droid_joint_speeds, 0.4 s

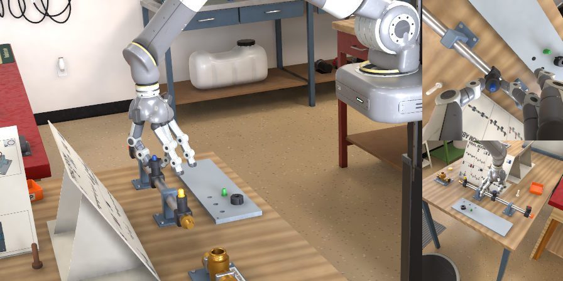R joints -8 53 -37 94 27 55 161, 617 -184 116, 0 0 -100, -74 68 0, 25, tips 0 -25 175, 30 95 176, 0 23 177, -30 95 176. Torso joints 909. Base. Camera 786 1535 735, -17 -93 -32, -98 21 -7

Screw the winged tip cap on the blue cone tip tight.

[-0.03, 0.02, -0.04, -0.01, 0.03, 0.03, 0.04, 0.93, 0.000, 0.000, 0.000, 0.000, 0.000, 0.000, 0.000, 0.000, 0.000, 0.000, 0.000, 0.000, -0.001, 0.000, 0.000, 0.000]
